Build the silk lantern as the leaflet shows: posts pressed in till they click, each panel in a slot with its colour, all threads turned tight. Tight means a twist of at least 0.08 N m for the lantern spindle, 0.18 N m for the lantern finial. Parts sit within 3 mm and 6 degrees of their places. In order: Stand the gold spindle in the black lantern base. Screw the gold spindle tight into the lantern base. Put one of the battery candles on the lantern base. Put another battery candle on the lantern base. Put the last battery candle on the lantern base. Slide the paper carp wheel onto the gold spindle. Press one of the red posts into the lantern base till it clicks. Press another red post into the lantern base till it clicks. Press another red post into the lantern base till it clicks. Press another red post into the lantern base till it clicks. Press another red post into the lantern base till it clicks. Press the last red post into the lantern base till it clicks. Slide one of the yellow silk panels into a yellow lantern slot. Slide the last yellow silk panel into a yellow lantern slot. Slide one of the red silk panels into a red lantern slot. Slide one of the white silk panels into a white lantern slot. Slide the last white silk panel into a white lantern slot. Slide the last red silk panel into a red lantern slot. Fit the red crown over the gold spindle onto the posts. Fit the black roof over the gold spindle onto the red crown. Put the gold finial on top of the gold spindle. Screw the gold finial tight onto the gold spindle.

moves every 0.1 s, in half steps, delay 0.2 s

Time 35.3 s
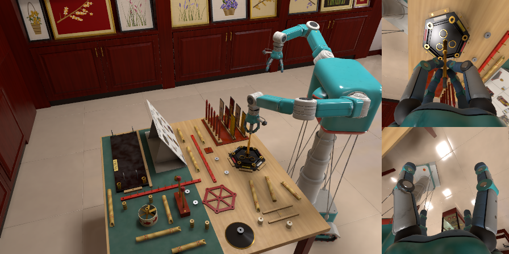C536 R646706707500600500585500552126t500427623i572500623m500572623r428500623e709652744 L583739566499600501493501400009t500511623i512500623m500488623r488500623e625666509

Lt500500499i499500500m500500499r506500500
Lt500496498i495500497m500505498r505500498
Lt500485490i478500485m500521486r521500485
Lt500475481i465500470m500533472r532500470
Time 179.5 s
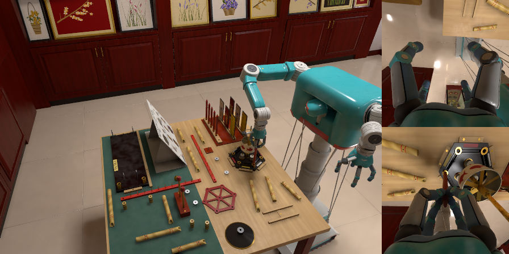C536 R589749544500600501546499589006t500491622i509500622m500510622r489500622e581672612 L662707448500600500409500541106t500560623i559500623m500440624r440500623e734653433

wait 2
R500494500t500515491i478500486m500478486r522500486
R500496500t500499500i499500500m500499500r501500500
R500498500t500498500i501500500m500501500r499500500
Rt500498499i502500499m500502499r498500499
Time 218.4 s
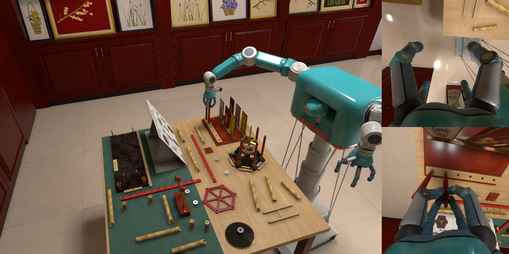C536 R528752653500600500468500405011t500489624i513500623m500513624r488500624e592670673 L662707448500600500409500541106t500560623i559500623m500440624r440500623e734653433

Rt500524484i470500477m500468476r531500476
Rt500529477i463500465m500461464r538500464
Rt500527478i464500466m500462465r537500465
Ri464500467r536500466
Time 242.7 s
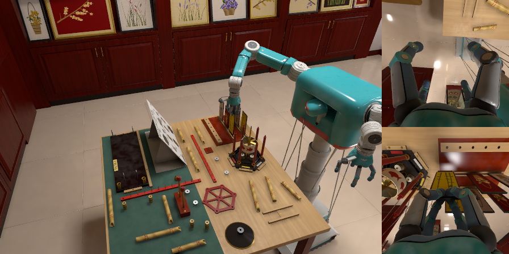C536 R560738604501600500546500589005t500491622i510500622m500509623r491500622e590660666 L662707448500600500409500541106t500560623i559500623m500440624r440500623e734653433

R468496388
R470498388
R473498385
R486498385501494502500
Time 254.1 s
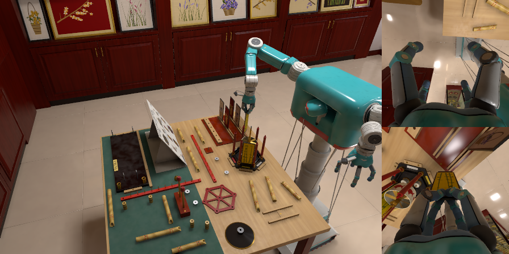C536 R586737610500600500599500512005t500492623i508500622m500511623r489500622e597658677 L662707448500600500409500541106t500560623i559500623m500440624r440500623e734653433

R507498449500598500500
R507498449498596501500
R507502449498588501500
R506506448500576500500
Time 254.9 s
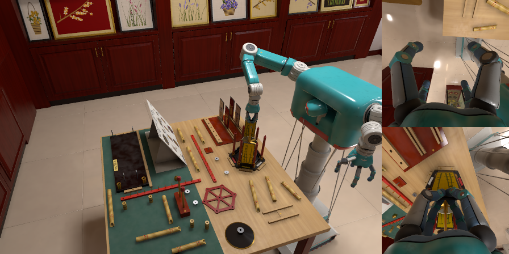C536 R588740588500600499554500416005t500492623i508500622m500511623r489500622e586659656 L662707448500600500409500541106t500560623i559500623m500440624r440500623e734653433

R502504493500500500500
hold
hold
hold
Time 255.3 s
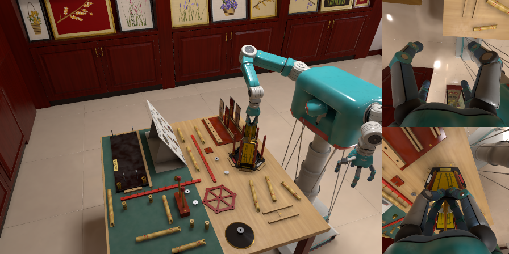C536 R588742586500600499553499415005t500492623i508500622m500511623r489500622e584660654 L662707448500600500409500541106t500560623i559500623m500440624r440500623e734653433

hold
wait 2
R500500494502502499500
R498502486
R496500482
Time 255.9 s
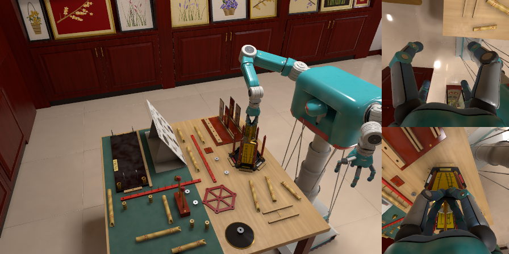C536 R588742586500600499553499415005t500492623i508500622m500511623r489500622e584660654 L662707448500600500409500541106t500560623i559500623m500440624r440500623e734653433

R495500485499500498500
R499506492
R501514497500500500500
R500516500
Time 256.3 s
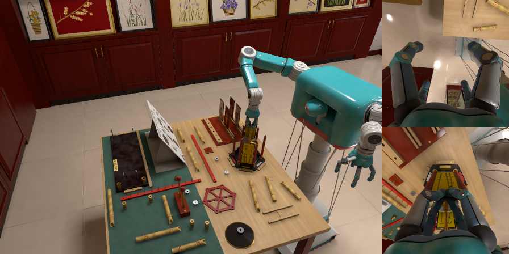C536 R587744583501600500553499415005t500492623i508500622m500511623r489500622e583662650 L662707448500600500409500541106t500560623i559500623m500440624r440500623e734653433

R501516502
R503516501
R503514501
R502508499
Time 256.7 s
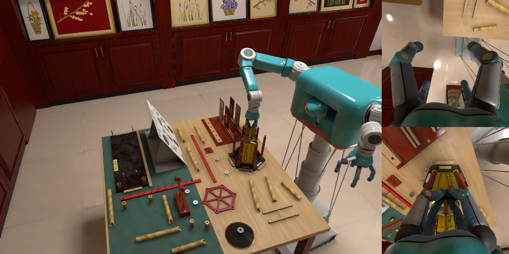C536 R587748583501600500552500415005t500492623i508500622m500511623r489500622e582664649 L662707448500600500409500541106t500560623i559500623m500440624r440500623e734653433

hold
hold
hold
R501500504t500507496i491500495m500490495r509500495
R501498504t500499500i499500500m500499500r501500500
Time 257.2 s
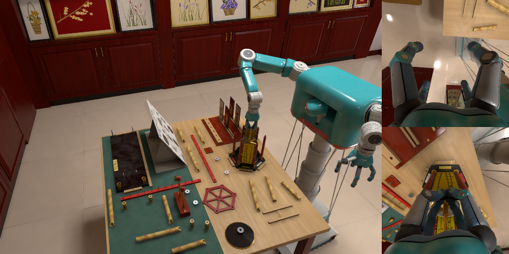C536 R587748582501600500553499415005t500493623i508500622m500510622r489500622e582665649 L662707448500600500409500541106t500560623i559500623m500440624r440500623e734653433

R501498502t500499500i501500500m500501500r499500500
Rt500498500i502500500m500503500r497500500
Rt500497499i503500499m500503499r496500499
Rt500492500i507500500m500506500r493500500
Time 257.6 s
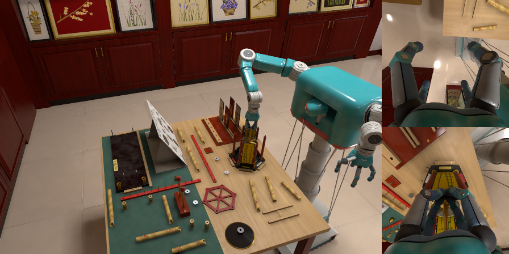C536 R587748583501600500553500415009t500490623i510500623m500513623r487500623e582664649 L662707448500600500409500541106t500560623i559500623m500440624r440500623e734653433

Rt500491500i508500500m500507500r493500500
Rt500495501m500504501r496500501
R503494501i503500500m500501500r500500501
R503478501i501500501m500499500
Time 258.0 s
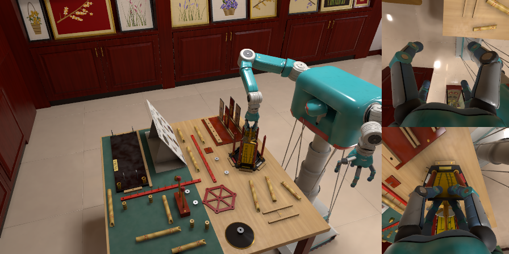C536 R587748583501600500553500415023t500482623i517500623m500519623r481500622e582665649 L662707448500600500409500541106t500560623i559500623m500440624r440500623e734653433

R501456502r502500500
R497430505500494500500
R493414517500482500500t500496499i504500500m500503500r497500500
R478436547500452500500m500504500
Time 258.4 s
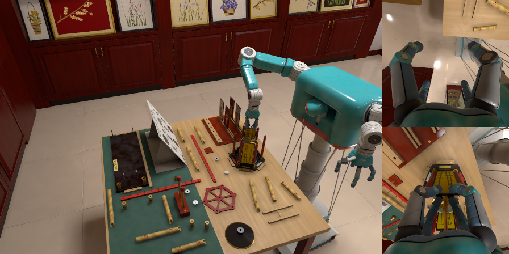C536 R587740583501600500554499416022t500482624i518500623m500518623r482500623e584660651 L662707448500600500409500541106t500560623i559500623m500440624r440500623e734653433

R464470577500424500500t500497500e534488577
R458496591500410500500e537500581
R457508594500406500500e539506576
R457512594500404500500
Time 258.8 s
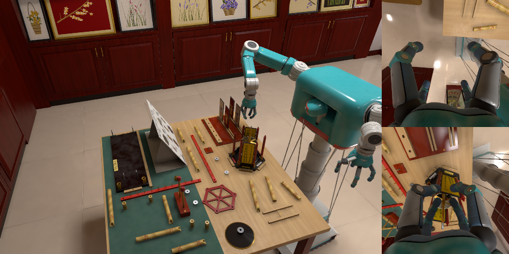C536 R580732597501600500587499451030t500478623i522500623m500522623r479500623e591657666 L662707448500600500409500541106t500560623i559500623m500440624r440500623e734653433

R456512592500404500500
R454510593501404502500
R457512594501404502500
R456512592500404500500
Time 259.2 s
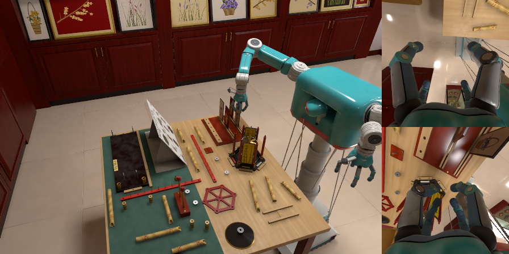C536 R570735617500600500598500520030t500478623i522500623m500522623r479500623e599659680 L662707448500600500409500541106t500560623i559500623m500440624r440500623e734653433

R456512592500406500500
R460518584500412500500
R467524574500424500500
R481526544500454500500e504504505
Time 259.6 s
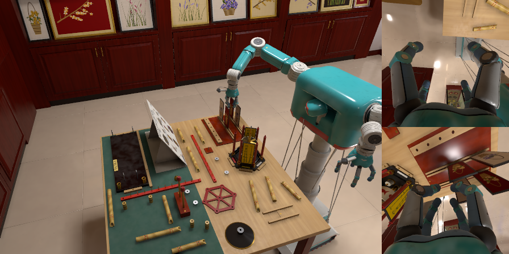C536 R561738635500600500569500572030t500478623i522500623m500522623r479500623e605660687 L662707448500600500409500541106t500560623i559500623m500440624r440500623e734653433

R492524515501482502500e494500496
R498512501e494500496
R502502499
hold
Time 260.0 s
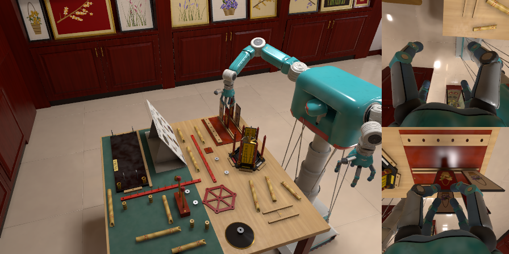C536 R557743642500600500546500589030t500478623i522500623m500522623r479500623e607661688 L662707448500600500409500541106t500560623i559500623m500440624r440500623e734653433

hold
hold
R503518501
R503536503
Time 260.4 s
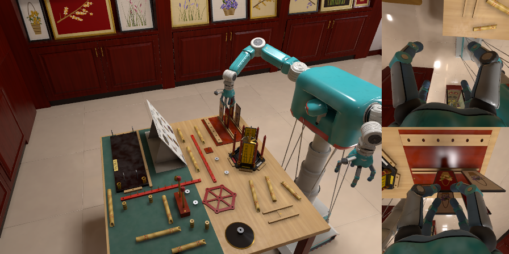C536 R558743642500600500546500589030t500478623i522500623m500522623r479500623e607661688 L662707448500600500409500541106t500560623i559500623m500440624r440500623e734653433

R503534503
R501520502
R502508499
hold
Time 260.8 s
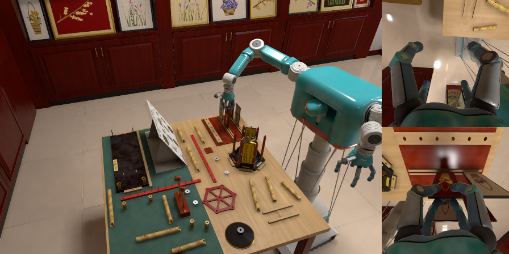C536 R558750643500600500546500589030t500478623i522500623m500522623r479500623e605663688 L662707448500600500409500541106t500560623i559500623m500440624r440500623e734653433

hold
R500498500t500505500i495500500m500496500r504500500
Rt500506500r505500500
Rt500506500i494500500m500495500r505500500
Rt500506500i494500500m500495500r506500500
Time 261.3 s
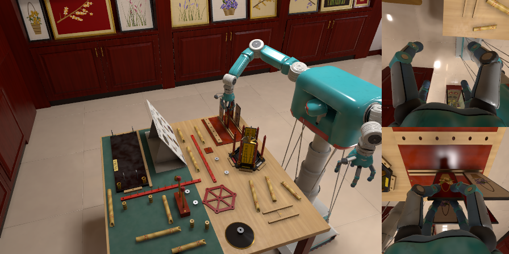C536 R558751643500600500546500589026t500481623i520500623m500520623r480500623e605664687 L662707448500600500409500541106t500560623i559500623m500440624r440500623e734653433

Rt500506500i494500500m500495500r506500500
Rt500506500i494500500m500495500r506500500
Rt500506500i494500500m500495500r506500500
Rt500501499i494500499m500495500r501500499
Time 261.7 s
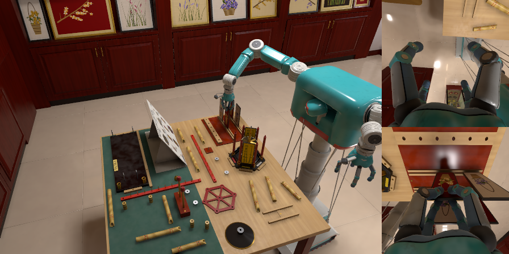C536 R558751643500600500546500589013t500488624i514500624m500515623r486500624e605664687 L662707448500600500409500541106t500560623i559500623m500440624r440500623e734653433

Rt500500499i493500499m500497500
Rt500506497i494500497m500495497r508500496
Rt500511495i488500493m500488493r516500493
Rt500515492i482500487m500481488r522500488
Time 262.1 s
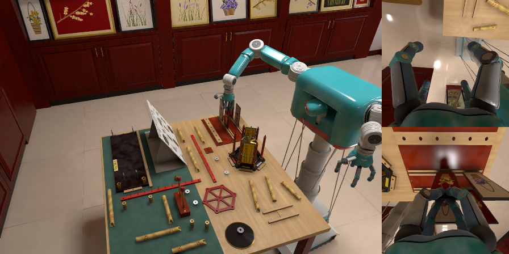C536 R558751643500600500546500589009t500490623i509500624m500512624r488500623e605664687 L662707448500600500409500541106t500560623i559500623m500440624r440500623e734653433

Rt500515492i481500487m500481488r522500487
Rr521500487
Rt500514492
hold
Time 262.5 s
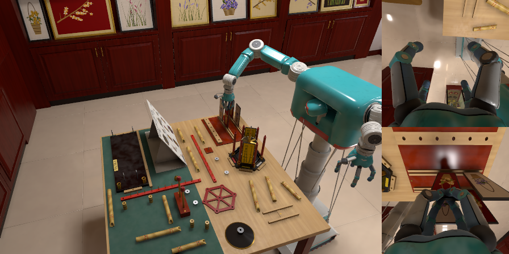C536 R558751643500600500546500589005t500492623i508500623m500511622r490500623e605664687 L662707448500600500409500541106t500560623i559500623m500440624r440500623e734653433

hold
R501484502
R500468500
R503448497500498500500
R508438491499488498500
R526450470499454498500
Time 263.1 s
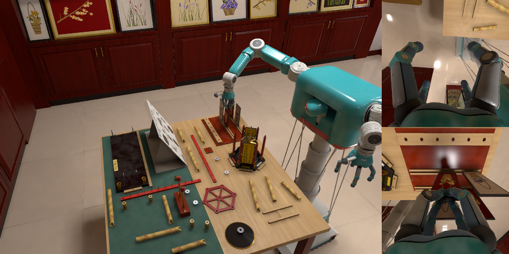C536 R558745642500600500545500589005t500492623i508500623m500511622r490500623e607662688 L662707448500600500409500541106t500560623i559500623m500440624r440500623e734653433

R545472450500420500500
R554486438500402500500
R557494435500396500500
R559498437499396498500e482496483
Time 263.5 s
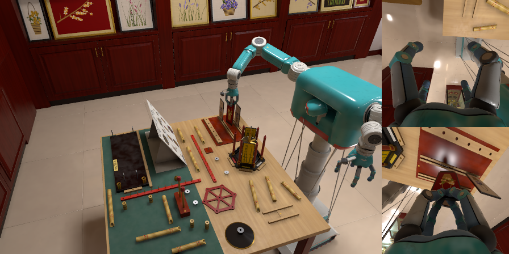C536 R566738633500600500495500600005t500492623i508500623m500510622r490500623e607660688 L662707448500600500409500541106t500560623i559500623m500440624r440500623e734653433

R559498437499396498500e478496478
R557498435500396500500e472502473
R557498435498396501500e471500468
R557498435497396499500i482499488m499482489r520499487e467502462
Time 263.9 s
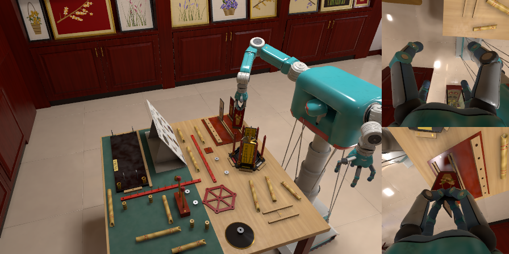C536 R579738619500600500426500567005t500492623i508500623m500510622r490500623e602660684 L662707448500600500409500541106t500560623i559500623m500440624r440500623e734653433

R559498435499396498500i482499488m499482489r520499487e461506458
R559498435500396500500i482499488m499482489r520499487e458506448
R557498437500396500500i482499488m499482489r520499487e459502440
R557496435498396501500i482499488m499482489r520499487
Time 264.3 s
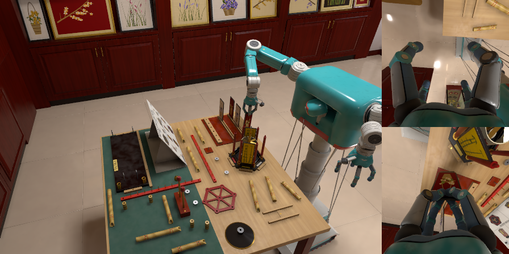C536 R590738607500600500400500505005t500492623i508500623m500510622r490500623e597660677 L662707448500600500409500541106t500560623i559500623m500440624r440500623e734653433

R559496435498396501500i482499488m499482489r520499487
R563498429500400500500i482499488m498482489r520499487
R561500423500410500500i482499488m498482489r520499487
R542504423500444500500i482499488m498482489r520499487e470508400
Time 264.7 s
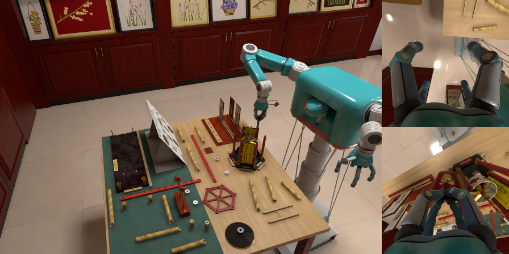C536 R602738593500600499426499433005t500492623i508500623m500510622r490500623e588661663 L662707448500600500409500541106t500560623i559500623m500440624r440500623e734653433

R517508429500480500500i482499488m498482489r520499487e480508414
R493512446i482499488m498482489r520499487
R478514463i482499488m498482489r520499487
R477512476t499514491i482499488m498482489r520499487
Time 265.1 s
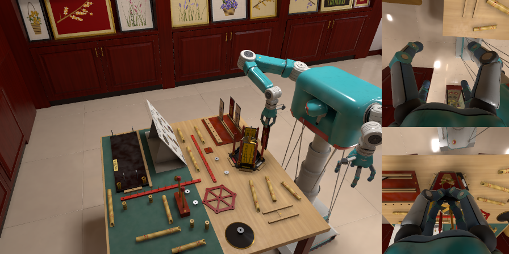C536 R609740575500600500454500411005t500492623i508500623m500510622r490500623e581664639 L662707448500600500409500541106t500560623i559500623m500440624r440500623e734653433

R484508484t499514491i482499488m498482489r520499487
R491502492t499514491i482499488m498482489r520499487
Ri482499488m498482489r520499487
Ri482499488m498482489r520499487
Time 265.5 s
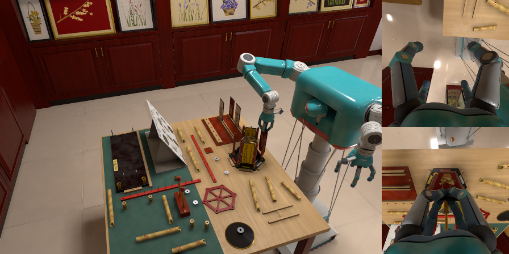C536 R605742571500600500453500412005t500492623i508500623m500510622r490500623e580666637 L662707448500600500409500541106t500560623i559500623m500440624r440500623e734653433

R503498501i482499488m498482489r520499487
Ri482499488m498482489r520499487
R503498501500498500500i482499488m498482489r520499487
Ri482499488m498482489r520499487
Ri482499488m498482489r520499487
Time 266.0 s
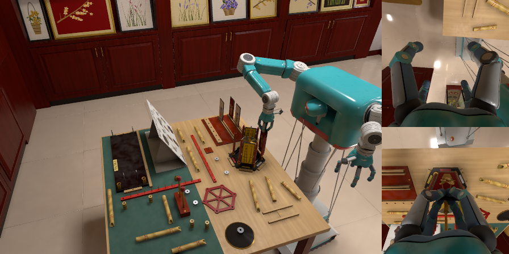C536 R605742572500600500453500412005t500492623i508500623m500510622r490500623e580667637 L662707448500600500409500541106t500560623i559500623m500440624r440500623e734653433

Ri482499488m498482489r520499487
Ri482499488m498482489r520499487
R500498500t499514491i482499488m498482489r520499487
R493498498504500501500t499514491i482499488m497482489r520499487
R487500494507500502500t499514492i482499489m497482489r520499488
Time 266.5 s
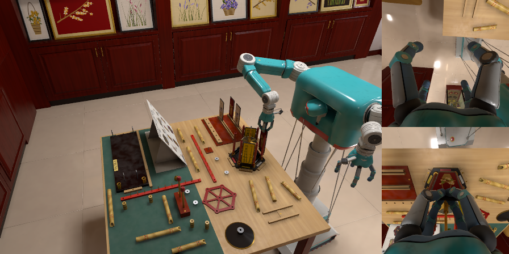C536 R605742572500600500454500411005t500492623i508500623m500510622r490500623e580667637 L662707448500600500409500541106t500560623i559500623m500440624r440500623e734653433

R483502493505500503500t499514492i482499489m497482489r520499488
R484502495503500501500t499514492i482499489m497482489r520499488
R491508499t499514491i482499488m497482489r520499487
R498514501t499514491i482499488m497482489r520499487
